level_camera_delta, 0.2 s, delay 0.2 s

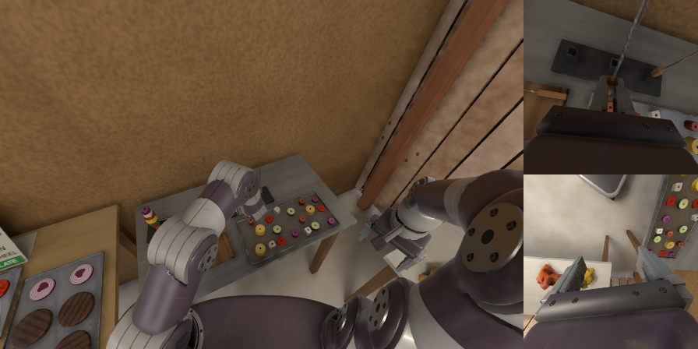R 308 525 223, 0 100 0, -64 0 77, 94. L -90 769 539, -31 73 62, 88 -4 48, 15. Base. Camera 910, 0 73 68, 100 0 0

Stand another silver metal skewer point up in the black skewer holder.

R500500500500500500500 L509497511511509511490 B500500500
